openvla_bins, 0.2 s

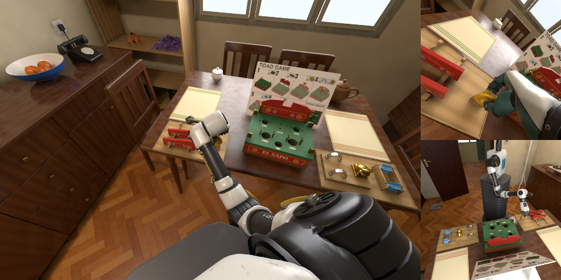R 25 -11 775, -2 64 77, 24 -74 63, 17, tips 15 30 124, 23 63 125, 6 62 125, -10 40 59, -21 40 53. Base. Head -30 48. Camera 684, 2 -64 -77

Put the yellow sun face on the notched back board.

128 115 113 128 128 128 8 128 128 128 128 128 128 128 128 128 128 128 128 128 128 128 128 128 128 128 128
